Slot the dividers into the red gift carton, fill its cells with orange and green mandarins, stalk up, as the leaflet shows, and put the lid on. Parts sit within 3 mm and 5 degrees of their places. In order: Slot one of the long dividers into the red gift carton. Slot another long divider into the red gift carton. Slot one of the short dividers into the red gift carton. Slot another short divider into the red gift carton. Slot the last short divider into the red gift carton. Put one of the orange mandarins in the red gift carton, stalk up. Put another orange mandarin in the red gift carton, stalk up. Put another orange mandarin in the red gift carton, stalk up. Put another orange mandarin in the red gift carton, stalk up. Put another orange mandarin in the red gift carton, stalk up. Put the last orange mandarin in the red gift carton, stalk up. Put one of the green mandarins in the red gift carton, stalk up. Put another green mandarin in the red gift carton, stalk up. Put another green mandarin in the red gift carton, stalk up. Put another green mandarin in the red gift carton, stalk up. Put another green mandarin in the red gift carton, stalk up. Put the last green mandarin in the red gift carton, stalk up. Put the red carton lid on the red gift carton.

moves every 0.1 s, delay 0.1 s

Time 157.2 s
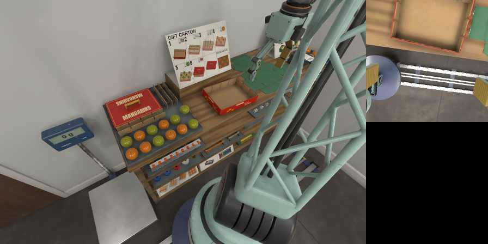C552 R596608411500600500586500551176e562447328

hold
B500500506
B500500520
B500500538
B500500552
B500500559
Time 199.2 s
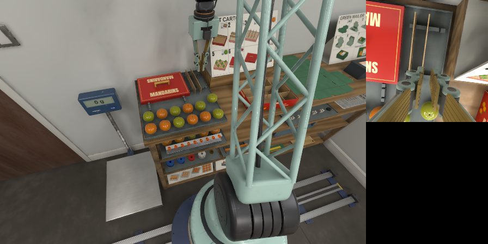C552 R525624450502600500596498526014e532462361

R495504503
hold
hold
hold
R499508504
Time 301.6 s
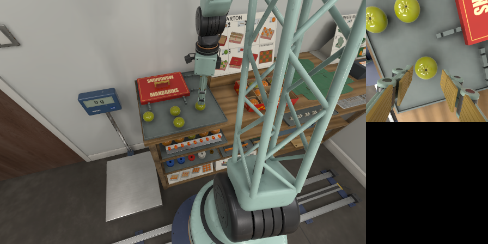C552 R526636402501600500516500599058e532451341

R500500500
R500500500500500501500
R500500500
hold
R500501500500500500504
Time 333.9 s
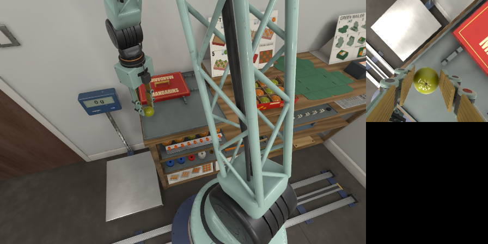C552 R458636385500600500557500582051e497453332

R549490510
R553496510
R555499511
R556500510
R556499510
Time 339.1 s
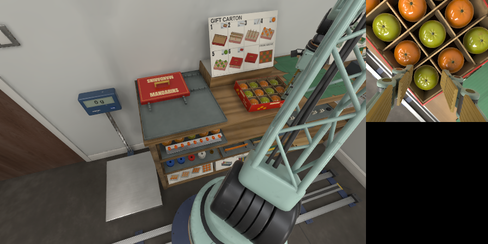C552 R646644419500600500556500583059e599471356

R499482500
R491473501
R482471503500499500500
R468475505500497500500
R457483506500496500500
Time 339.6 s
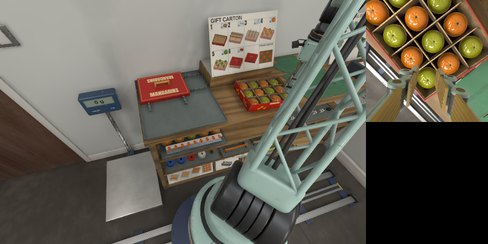C552 R640632420501600501555499584035e594466351

R450492507499494501500
R448496507499493501500
R447500507499492501500
R446500508500491502500
R447500508500491502500
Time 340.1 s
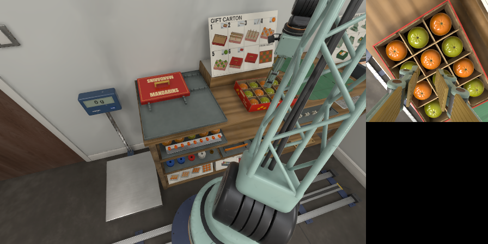C552 R613629424502600500544499590035e577460349

R447500508500491502500
R447501508500491502500
R447501507500491502500
R446500507500491503500
R447500508500492503500
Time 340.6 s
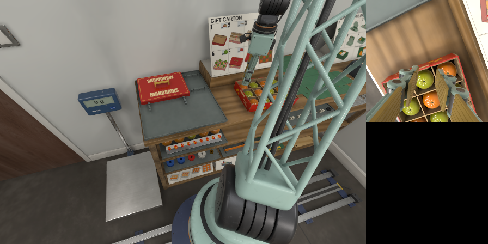C552 R583629428502600500528499596035e562457351

R448500508500492502500
R447501508500491502500
R446500508500491503500
R447500508500491503500
R447500508500491502500
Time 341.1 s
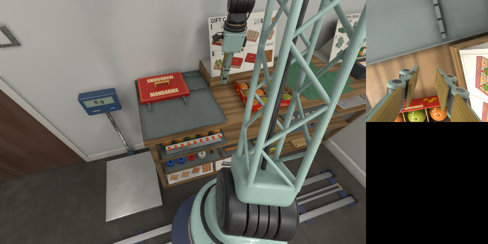C552 R554628432502600500512500599035e548457353

R447501508500491502500
R447501508500492503500
R447500508500492503500
R447500508500491503500
R446501509501491502500
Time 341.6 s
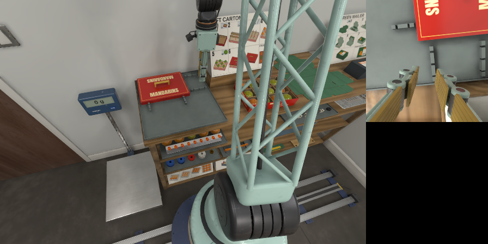C552 R525628437502600500495500600035e533458355

R446501508500491502500
R446501508500492502500
R447501508500492503500
R447501508500492503500
R449501508500494502500
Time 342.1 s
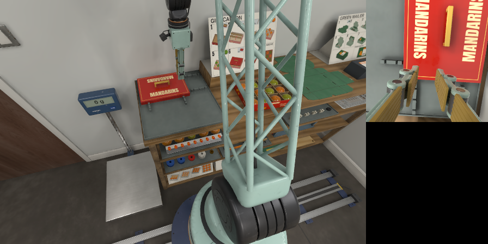C552 R496628441502600500479501598035e518462359

R451502508501495502500
R458503507
R467504506
R478504504
R487504502500499502500
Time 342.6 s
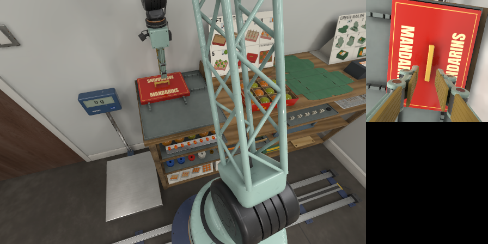C552 R473630444502600500474500596035e506466362

R495503502
R499501501
hold
hold
R500506499
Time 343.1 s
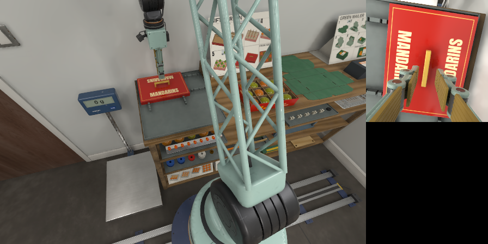C552 R471630445500600500473500596036e504467363

R500513499
R500519500
R500521500500501500500
R500523499
R500522499
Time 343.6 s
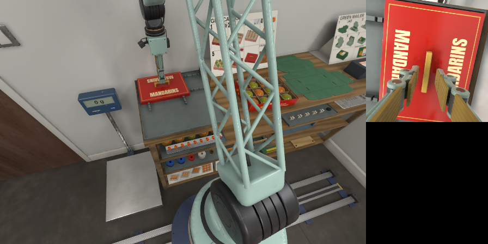C552 R471639444500600500473501596035e502470367

R500515500
R500509500
R500504500
hold
hold
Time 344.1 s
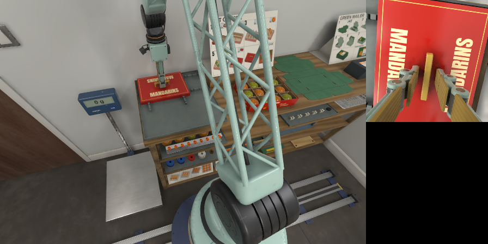C552 R471645444500600500473500596035e501474371

hold
R500500500500500500464
hold
hold
hold
hold
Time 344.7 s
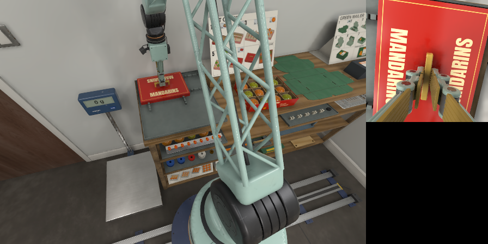C552 R471645444500600500473500596011e501474370

hold
hold
hold
R500491500
R500481500
R502470497
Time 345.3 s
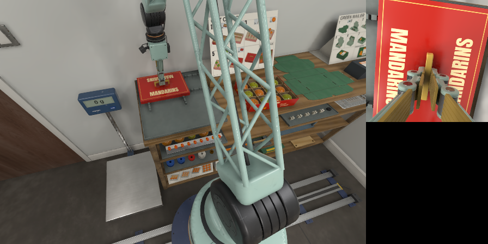C552 R471643444500600500473500596010e501473370

R504466495
R512468485
R519476475
R527485464
R531491458499501500500
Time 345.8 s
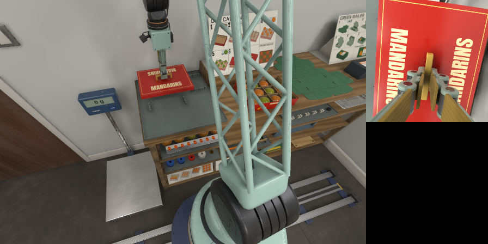C552 R477627436500600501473499596010e508463357

R535497457499501499500
R539499459
R543500464498501498500
R547500470
R550500477498501498500
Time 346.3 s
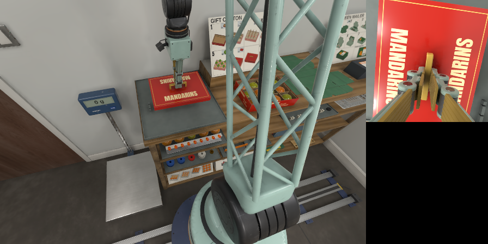C552 R498626414499600503475497597010e520452340

R554500484499501498500
R556500491499501498500
R556501496499501497500
R556500500499502497500
R556500504
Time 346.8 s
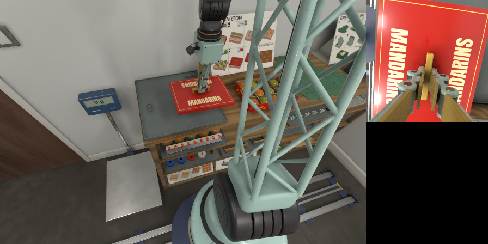C552 R528626408498600502477498597010e534448334

R557500508500501497500
R556501511501501496500
R556501513
R556500515
R556500515500501497500
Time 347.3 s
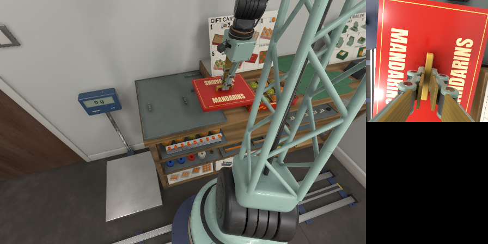C552 R558626413499600503478497598010e548449337

R555501515500502497500
R555501515
R556501515501501497500
R556501515
R556500515501501497500
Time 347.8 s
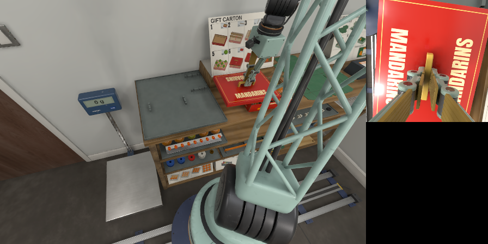C552 R588626420499600503480497598010e562453343

R555501514
R552503514501501497500
R545505512
R536506510
R523507507
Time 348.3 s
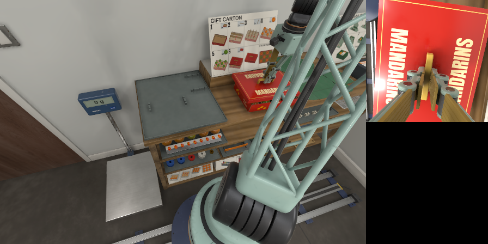C552 R615627427500600503481497598010e576459349

R513507504
R506505502
R502502501
hold
hold
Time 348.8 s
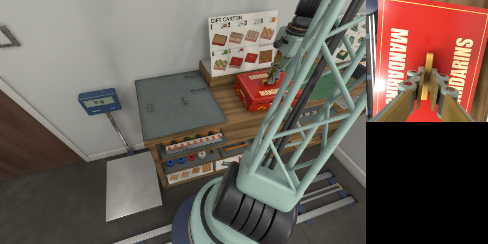C552 R620629428502600504481497598010e580461351

R500502499
R500504499
R500505499
R500506500
R500506500
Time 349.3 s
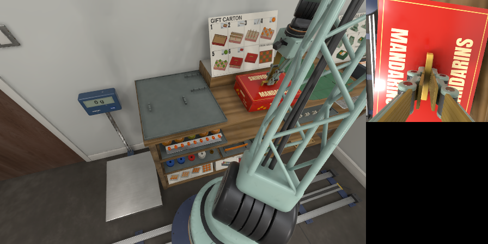C552 R620631428502600503481497598010e580462352

R500506500
R501504501
R502503503
R502503502
R501504501499500500500
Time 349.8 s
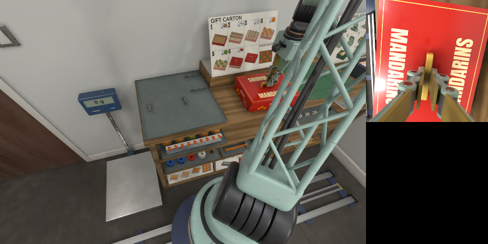C552 R620634429502600503481497598010e581463354

R500505501499500500500
R500507501498500501500
R500508500
R500508500499500501500
R500506500
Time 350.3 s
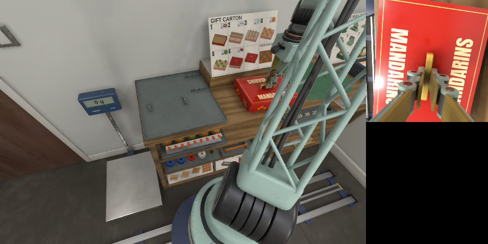C552 R621638429500600501481500598010e583466357

R500505500
R500504499
R500503500
R500503500
hold
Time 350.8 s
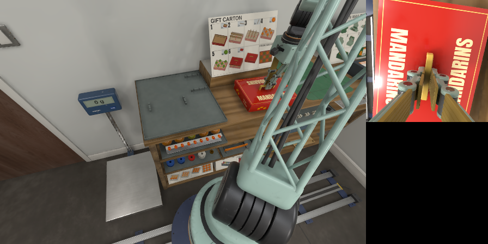C552 R621639429500600500481500598010e584467359

hold
R500500500
hold
hold
hold
R500500500
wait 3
R500500500500500500530
hold
hold
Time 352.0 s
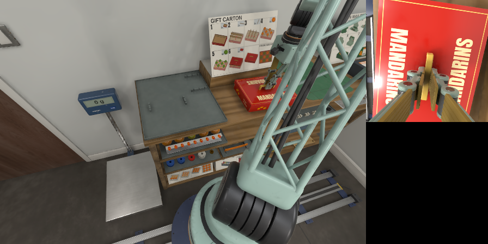C552 R621639429500600500481500598010e584467358

hold
hold
hold
hold
hold
R500495500
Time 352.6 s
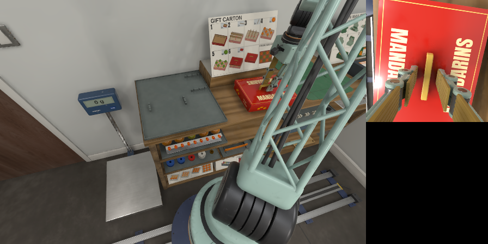C552 R621639429500600500481500598040e584467358

R500489500499500500500
R500477500
R500468500
R500461500
R500463500
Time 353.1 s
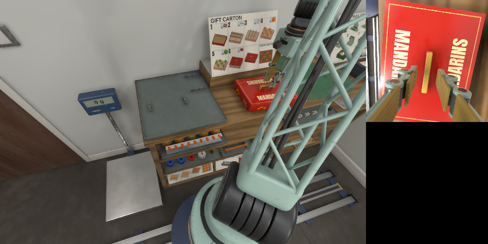C552 R621630429500600500481500598040e581463354

R500468500
R500474500
R500483500
R500490500
hold
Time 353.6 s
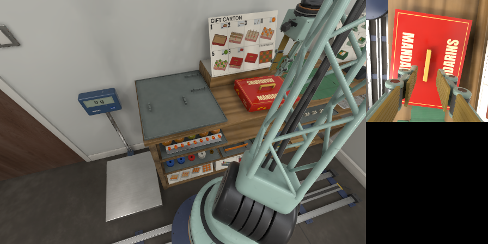C552 R621614429500600500481500598040e577457345

R500499501
hold
hold
hold
hold
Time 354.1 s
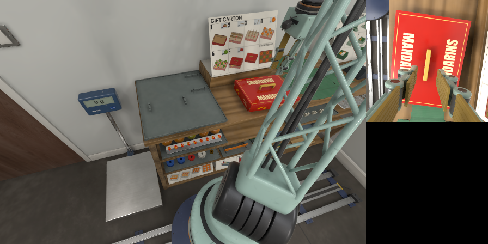C552 R621612429500600500481500598040e577457345

hold
hold
hold
hold
hold
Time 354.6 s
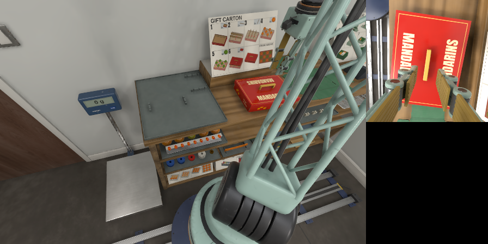C552 R621613429500600499481500598040e577457345

done
